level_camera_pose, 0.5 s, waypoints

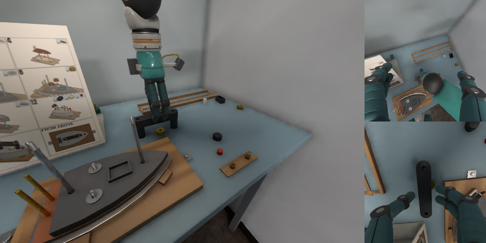R -73 155 302, 0 100 0, 46 0 -89, 40, tips 0 -29 145, 12 28 147, -12 28 146. L -122 -178 326, 9 86 49, 98 -16 10, 126, tips 0 75 145, 12 -74 147, -12 -74 147. Base. Head -8 32. Camera 224, 0 53 85, 100 0 0
R482539326500600500546500411040t500500500i500500500m500500500 L469455332509586549598484510126t500500500i500500500m500500500 B500500500 E500500

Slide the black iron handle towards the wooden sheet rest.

R482542326500600500546500411040i500500499 L469455331
